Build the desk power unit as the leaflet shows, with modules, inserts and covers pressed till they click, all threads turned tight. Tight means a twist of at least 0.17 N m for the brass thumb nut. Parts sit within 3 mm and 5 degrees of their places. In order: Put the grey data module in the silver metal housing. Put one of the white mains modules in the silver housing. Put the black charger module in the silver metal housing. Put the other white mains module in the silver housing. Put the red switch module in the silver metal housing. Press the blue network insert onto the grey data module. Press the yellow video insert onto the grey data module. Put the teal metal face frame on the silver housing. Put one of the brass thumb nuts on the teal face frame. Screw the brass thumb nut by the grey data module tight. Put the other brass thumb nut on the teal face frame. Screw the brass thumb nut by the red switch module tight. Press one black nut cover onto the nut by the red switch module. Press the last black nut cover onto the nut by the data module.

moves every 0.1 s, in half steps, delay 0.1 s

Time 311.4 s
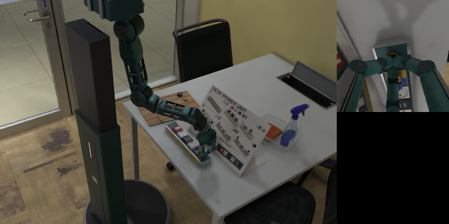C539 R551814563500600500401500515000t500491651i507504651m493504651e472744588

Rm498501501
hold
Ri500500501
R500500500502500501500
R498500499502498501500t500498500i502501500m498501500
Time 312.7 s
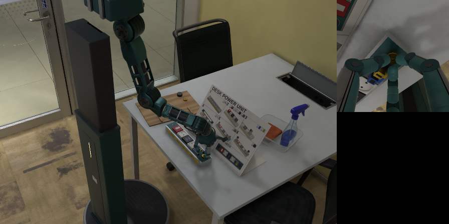C539 R551814563500600500435500424012t500486652i513507653m487507652e481741581

R502498501500428500500t500494500i505503500m495503500
R502498501502466501500t500491500i507504500m492504500
R500500500i507504500
hold
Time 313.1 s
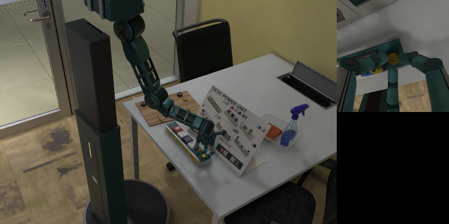C539 R551814563500600500471500404024t500479652i517510652m483510652e490738576

hold
hold
R500506500
R500514500
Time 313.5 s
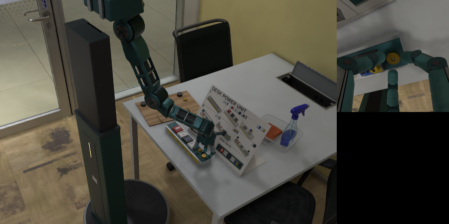C539 R551814563500600500471500404030t500477652i520512653m480512653e490738576

R500518500
R500516500
R500510500
Ri499500500m501500500
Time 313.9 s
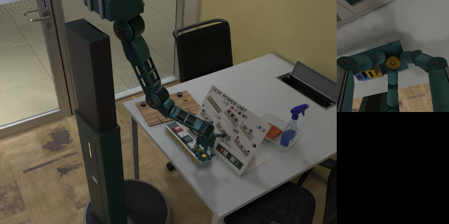C539 R551817563500600500470500404030t500477652i520512652m480512653e491737576

Rt500505500i496498500m504498500
hold
Ri496498500m504497500
Rt500499500i496498500m504497500
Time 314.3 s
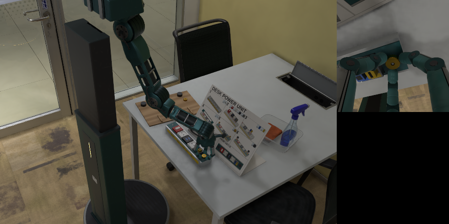C539 R551817563500600500470500404023t500480653i517510652m483510652e491737575

Rt500499500i499500500m502499500
Rt500517492i480488488m520488488
Rt500532481i464479470m536479470
Rt500539471i456475454m543475454
Ri457475455
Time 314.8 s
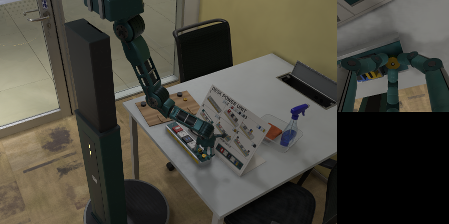C539 R551817563500600500470500404017t500483652i515509651m486508652e491737575

Rt500537473i457475456m542476456
R500500500500506500500t500536473
R500500500500518500500
R500500500500526500500
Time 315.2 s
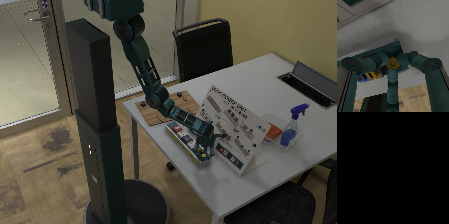C539 R551818563500600500467500405017t500483651i515509651m486508651e491737576

R500500500500528500500
R500500500500528500500
R500500500500528500500
R500500500500530500500
